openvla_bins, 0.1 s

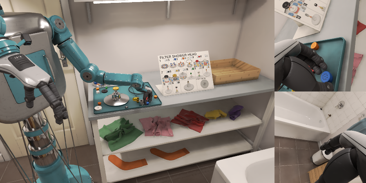R -222 43 434, 3 88 47, 88 20 -43, 96, tips 15 -12 123, 21 106 124, 4 106 125. L 67 70 1223, 2 88 47, -53 41 -74, 28, tips 15 -26 125, 24 -68 126, 7 -68 125. Base. Camera 1465, -3 -88 -47

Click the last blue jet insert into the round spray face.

128 128 128 128 128 128 255 128 128 128 128 128 128 128 128 128 128 128 128 128 128 128 75 128 128 128 128 128 128 128 128 128 128 128 128
